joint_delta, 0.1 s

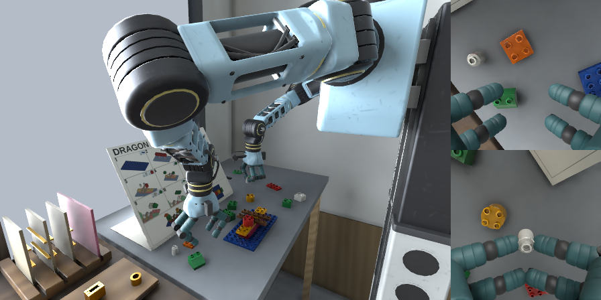R joints 72 40 -108 107 -115 67 -67, 386 -134 56, 1 0 -100, 78 -62 1, 10, tips 19 -13 109, 19 13 109, -19 6 106, -19 -7 106. L joints 75 62 -117 118 -118 59 -50, 340 246 45, -1 0 -100, -43 -90 0, 41, tips 19 28 113, 19 -29 113, -19 -28 112, -19 28 112. Torso joints 757. Base. Camera 11 646 421, 52 -81 -26, -84 -54 0

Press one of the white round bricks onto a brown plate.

R498404484549473537523490t500506497i500491494m500499499r500501499 L498506523414559480609501t500501500i500500500m500500500r500500500 B500500500
